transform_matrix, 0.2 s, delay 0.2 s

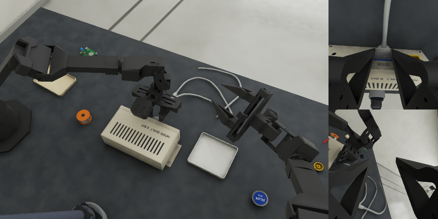R 432 -141 211, 20 98 4, 66 -16 73, 46. L 356 31 37, -26 -4 -97, 14 -99 0, 29. Camera 10 -306 832, 41 35 -84, 57 -82 -6
right matrix: -0.721 0.665 0.196 0.432 0.120 -0.159 0.980 -0.141 0.683 0.730 0.035 0.211; gripper: 0.046
left matrix: 0.957 0.137 -0.255 0.356 0.131 -0.991 -0.039 0.031 -0.258 0.004 -0.966 0.037; gripper: 0.029

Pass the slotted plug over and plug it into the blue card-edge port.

right matrix: -0.721 0.664 0.198 0.432 0.120 -0.161 0.980 -0.141 0.682 0.730 0.036 0.211
left matrix: 0.956 0.137 -0.258 0.357 0.132 -0.991 -0.036 0.032 -0.261 0.000 -0.965 0.037; gripper: 0.045
